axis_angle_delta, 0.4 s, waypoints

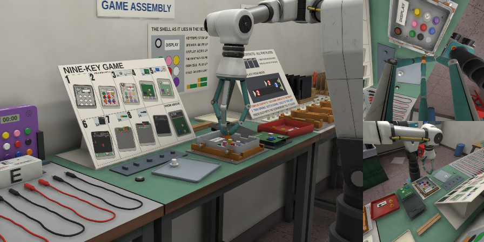R 400 -36 869, 0 9 -100, -99 16 1, 8, tips 0 -10 199, 10 6 199, -9 5 199. Camera -252 887 1151, 65 -73 -22, -75 -67 1

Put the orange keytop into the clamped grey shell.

position: 0.3 -5.1 -2.0; rotation: -0.80 0.33 -0.51 0.7; gripper: 0.0; thumb: 0.0 0.6 -0.2; index: -0.8 -0.5 -0.3; middle: 0.9 -0.5 -0.4
